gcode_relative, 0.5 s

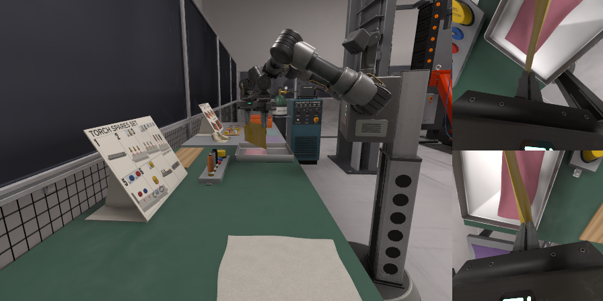R 636 -52 187, -1 1 -100, 77 64 0, 2. L 509 98 187, 0 1 -100, -78 -63 0, 2. Base. Camera 273 1336 349, 33 -92 -23, -94 -33 -3

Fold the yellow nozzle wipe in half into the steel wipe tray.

T1 G91 G1 X-0.1 Y1.7 Z0.1 A0.0 B0.0 C0.0 S2.9
T2 G91 G1 X-0.6 Y2.0 Z0.2 A0.1 B-0.1 C0.5 S2.0
M100 (base) 0.3 0.0 -0.7
